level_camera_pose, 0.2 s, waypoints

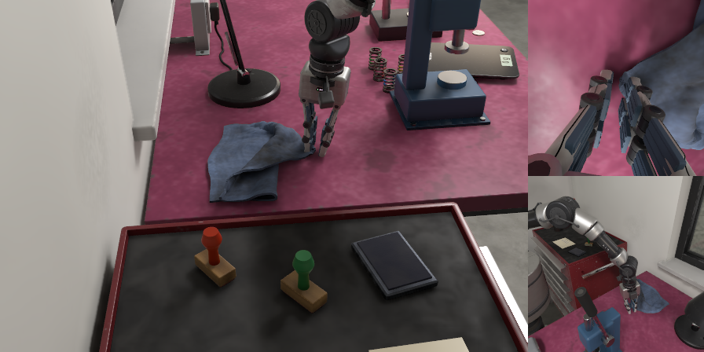R 78 677 1045, -9 100 2, -95 -9 29, 16. Camera 1519, -2 59 81, 100 4 0
R519669511491600502405491529016

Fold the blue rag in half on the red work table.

R518670512491600502405491529006
